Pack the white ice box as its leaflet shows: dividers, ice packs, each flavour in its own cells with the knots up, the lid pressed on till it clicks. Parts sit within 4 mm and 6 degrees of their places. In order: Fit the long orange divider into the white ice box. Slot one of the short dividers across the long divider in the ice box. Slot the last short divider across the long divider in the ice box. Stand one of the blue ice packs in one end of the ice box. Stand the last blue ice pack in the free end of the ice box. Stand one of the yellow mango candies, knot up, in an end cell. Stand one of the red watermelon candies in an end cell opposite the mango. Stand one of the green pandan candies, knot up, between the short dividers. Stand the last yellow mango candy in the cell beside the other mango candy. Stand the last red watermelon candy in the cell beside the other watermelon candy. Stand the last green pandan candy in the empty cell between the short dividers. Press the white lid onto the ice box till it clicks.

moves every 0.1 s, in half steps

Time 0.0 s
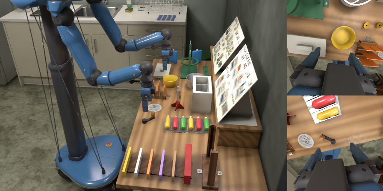C532 R498733599500600500477500403094e425697623 L532733720500600500477500403094e456695732

L500500500500500500491
L498500492500492500500
L498500480500480500467
L496500459500456500500
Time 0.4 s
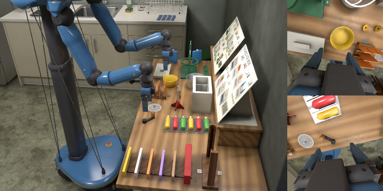C532 R498733599500600500477500403094e425697623 L532733717500600500488500401070e456695731

L494500435501432502460
L491500418501416502471
L490500412500406500474
L489500410500402500500
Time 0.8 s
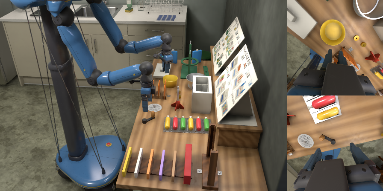C532 R498733599500600500477500403094e425697623 L530733699499600501552501414022e457694725

L489498410500402500500
L489498414499406498500
L488498420499410498500
L489498435499426498500
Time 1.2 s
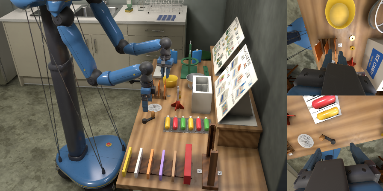C532 R498733599500600500477500403094e425697623 L528733680499600500594501467022e459692717

L495500457499452498500
L497500479499474498500
hold
L500498500498498501500
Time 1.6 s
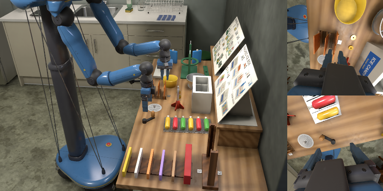C532 R498733599500600500477500403094e425697623 L527733676500600500599500484022e459691715

L500498500
hold
L497508499
L497518499
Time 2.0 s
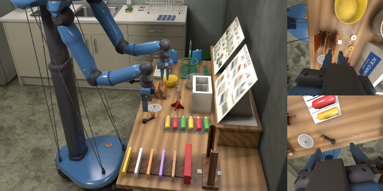C532 R498733599500600500477500403094e425697623 L527734676500600500599500484022e459691715

L500532500
L500546500
L500546500
L500536500
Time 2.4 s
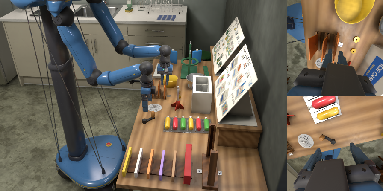C532 R498733599500600500477500403094e425697623 L527744676500600500599500484022e458691715

L500520500
hold
L500500500
L498500501500500500478
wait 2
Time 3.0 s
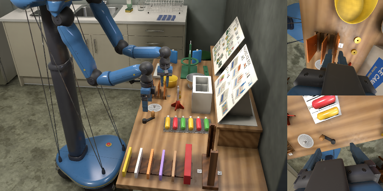C532 R498733599500600500477500403094e425697623 L527746676500600500599500484022e458692715

hold
hold
hold
hold
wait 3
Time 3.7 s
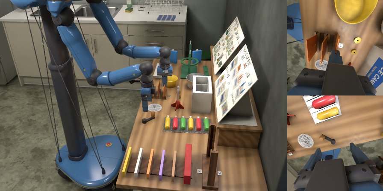C532 R498733599500600500477500403094e425697623 L527746676500600500599500484002e458692715

hold
hold
L500482500
L503462501
L512438505496496502500
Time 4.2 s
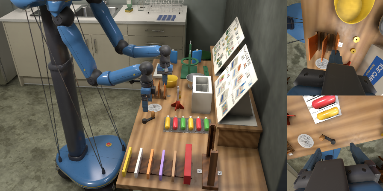C532 R498733599500600500477500403094e425697623 L527742676500600500599500484002e458691715

L526420513493492504500
L552416533490486503500
L575418553490482503500
L587426566495480498500
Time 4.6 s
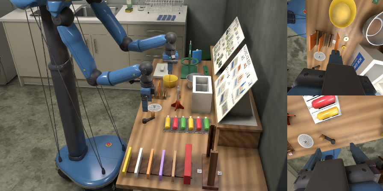C532 R498733599500600500477500403094e425697623 L538724683498600493600502494002e468686717

L592432575500480496500
L589436583504480495500
L586436585508480493500
L577440581508480493500
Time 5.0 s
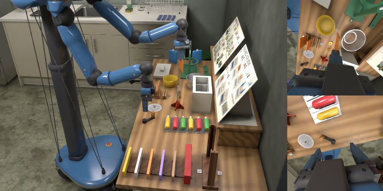C532 R498733599500600500477500403094e425697623 L558709701502600495600498509002e483675722

L568446574507482496500
L549462555505488497500
L530476534504494498500
L512490514
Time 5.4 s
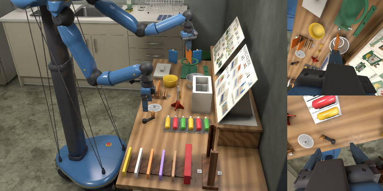C532 R498733599500600500477500403094e425697623 L569700714505600499598496519002e491666726

hold
L497500499
hold
B500500499
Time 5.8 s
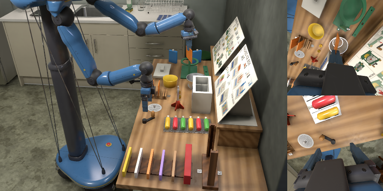C532 R498733599500600500477500403094e425697623 L570700714505600499598495519002e491666726

B504501491
B510502476
B516504459
B521505446
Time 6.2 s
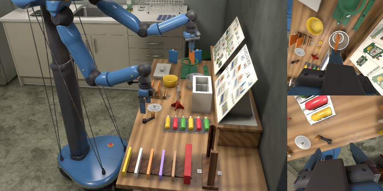C532 R495732592500600500470500405094e424697620 L574700702505600498599495512002e498666719

B525505438
B526504436
B524504439
B520504446
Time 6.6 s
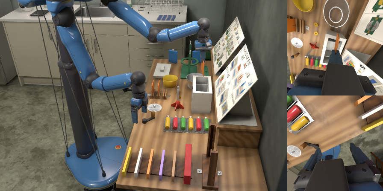C532 R486733571500600500452500412094e421697613 L585701663504600498600496493002e512666696

L495494503 B515504458
B510502474
hold
hold
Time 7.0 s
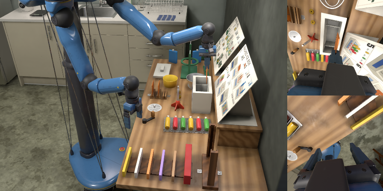C532 R480733563500600500445500417094e419697610 L587700645504600498599496484002e517665684

hold
hold
hold
hold
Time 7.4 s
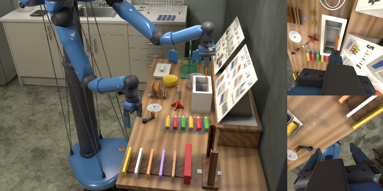C532 R480733564500600500445500417094e419697610 L586700647504600497599495484002e517666685

hold
hold
hold
L497500504
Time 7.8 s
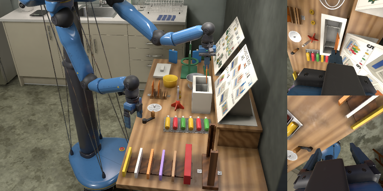C532 R480733563500600500445500417094e419697610 L587700646504600498599495484002e517666685

L489512508501500502500
L480524513505498504500
L481534511503498505500
L483534507503500505500
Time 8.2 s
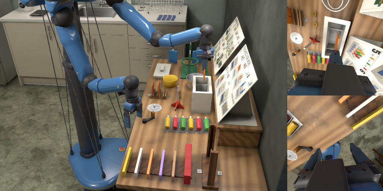C532 R480733563500600500445500417094e419697610 L583705649502600499599498485002e515669686

L491522505
hold
hold
hold
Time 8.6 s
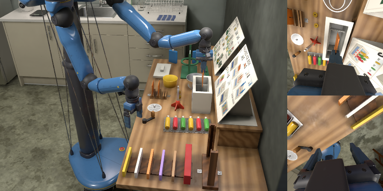C532 R480733563500600500445500417094e419697610 L582708649500600500599500485002e514670686

L498514501498500501500
L499530498
L499546498
L499556498
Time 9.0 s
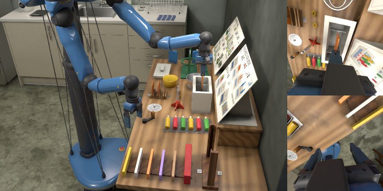C532 R480733563500600500445500417094e419697610 L582716649500600500599500485002e514671687

L500554500
L500546500500500500500
L498550501
L498560501
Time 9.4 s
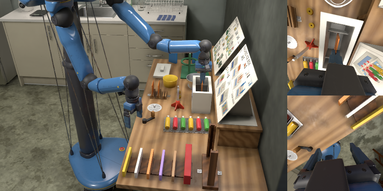C532 R480733563500600500445500417094e419697610 L582728649500600500599500485002e512673687

L497568499
L499570498
L500554500
L500532500
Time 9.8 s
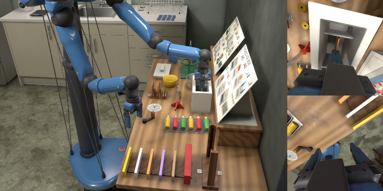C532 R480733563500600500445500417094e419697610 L582741649499600500599501485002e513672687

L498516501
hold
L500498500
L500498500
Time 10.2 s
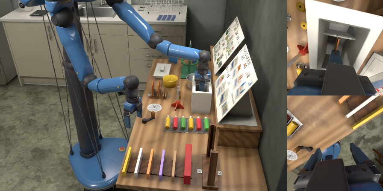C532 R480733563500600500445500417094e419697610 L582742649500600500599500485002e513672687

L500498500500500500510
hold
hold
hold
hold
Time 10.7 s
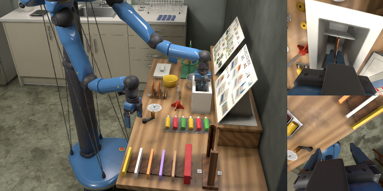C532 R480733563500600500445500417094e419697610 L582742649500600500599500485012e513672687

hold
L500498500
L500486500
L500468500
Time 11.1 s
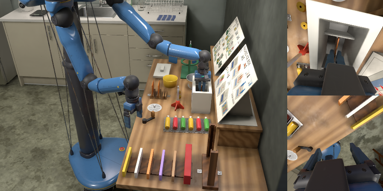C532 R480733563500600500445500417094e419697610 L582741649500600500599500485012e513672687

L498444501
L496428502500504500500
L490430503497518499500
L481444506497536499500
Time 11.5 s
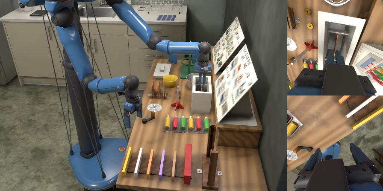C532 R480733563500600500445500417094e419697610 L581727649500600499598499479012e511674688

L465462510496560497500
L450474514494582497503
L441486517493592495500
L434496518492594493505
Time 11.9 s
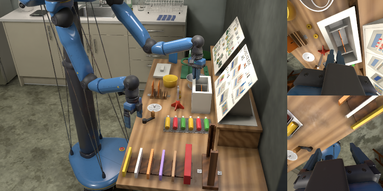C532 R480733563500600500445500417094e419697610 L571721652502600494571494430012e503683693

L429504521492594490500
L426508520492594489500
L425512521491594487500
L421516523491594484505
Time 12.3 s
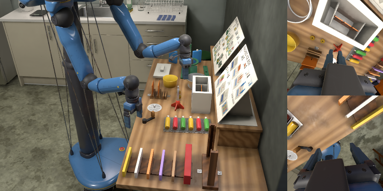C532 R480733563500600500445500417094e419697610 L555722656503599485506485401017e488694701

L417518527493594483500
L413518529495594482500
L412518530496594484500
L410518531498594483500
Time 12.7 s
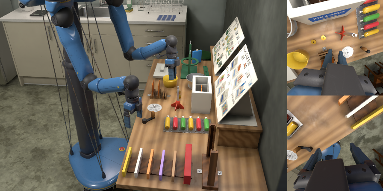C532 R480733563500600500445500417094e419697610 L536726662503597478437485424022e470701711

L409518534498594483500
L407516535498594483500
L409514534497590486500
L417514532498580488500
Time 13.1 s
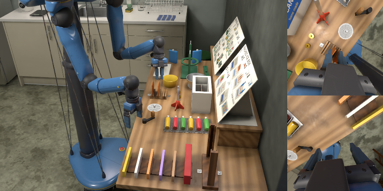C532 R480733563500600500445500417094e419697610 L516730670499597475402494484022e452704721

L440510524497560490500
L464506513497538495500
L485504506499518498500
L496502502
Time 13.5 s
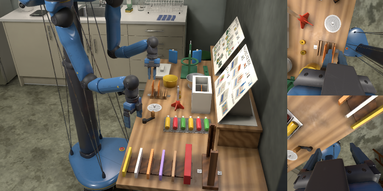C532 R480733563500600500445500417094e419697610 L506731673495596474401500516022e444703725

hold
hold
L500512500
L503526501
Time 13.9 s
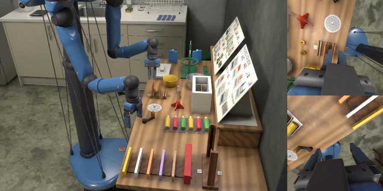C532 R480733563500600500445500417094e419697610 L506732673495596474401499516022e444703725

L503542501
L503550501501500497500
L501544502
L500530500500500500500
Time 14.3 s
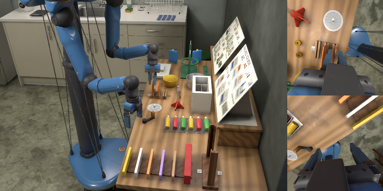C532 R480733563500600500445500417094e419697610 L507742674496597474401500516022e441703727

L500516500
L500504500
hold
L498498501500500500478
hold
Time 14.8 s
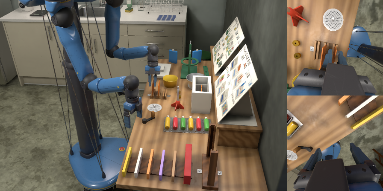C532 R480733563500600500445500417094e419697610 L507744674496597474401500516022e441703727

L500500500
hold
hold
hold
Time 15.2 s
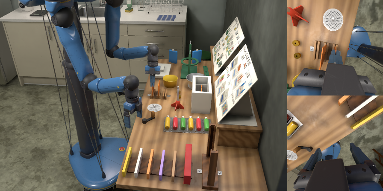C532 R480733563500600500445500417094e419697610 L507744674496597474401500516002e441703727

hold
hold
L500486500
L499468498500498500500
L501444493496488505500
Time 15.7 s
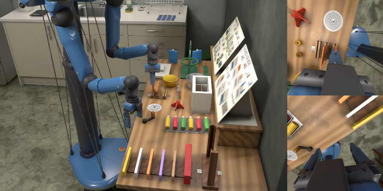C532 R480733563500600500445500417094e419697610 L507739673496596474401500514002e441703727

L506426485491472512500
L520416473484448520500
L535416460479430525500
L563420456482428517500
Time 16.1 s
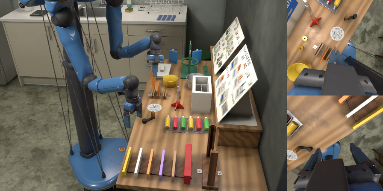C532 R480733563500600500445500417094e419697610 L513721666497592460405485473002e449704722

L590426460488436507500
L606438465495446498500
L612448468503454494500
L615456469508460493500
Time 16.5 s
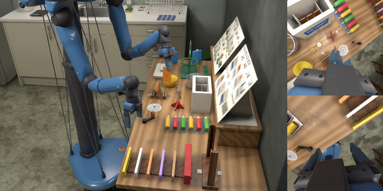C532 R480733563500600500445500417094e419697610 L536708659514591461423485439002e468702713

L617462468509464495500
L615470464511466499500
L613478461513466502500
L614490458515466506500
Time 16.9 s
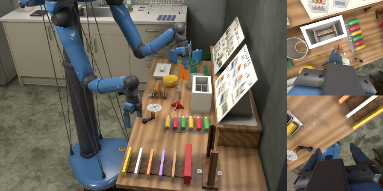C532 R480733563500600500445500417094e419697610 L562702651522594474442491419002e489693700

L612502459515468506500
L602512462515472503500
L587518468513478499500
L561518478508486498500
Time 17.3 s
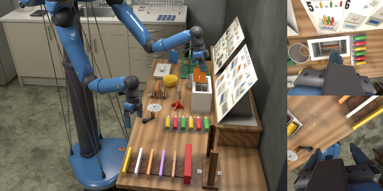C532 R480733563500600500445500417094e419697610 L583705643523597488459498409002e506679689

L536514487504492498500
L516508496502496499500
hold
L498500501
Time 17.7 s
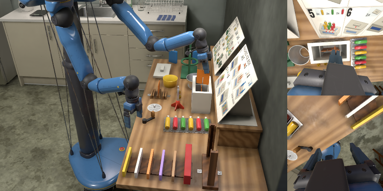C532 R480733563500600500445500417094e419697610 L587706642524597490462500408002e509676687

hold
L498502501
L498510501
L497518504
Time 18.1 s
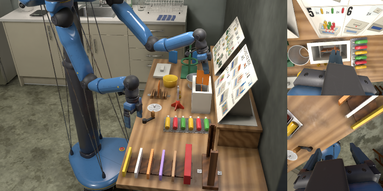C532 R480733563500600500445500417094e419697610 L587707642524597490462500408002e508676687

L497526504502492499500
L500528504502484499500
L501530506500472500500
L501530506500466500500
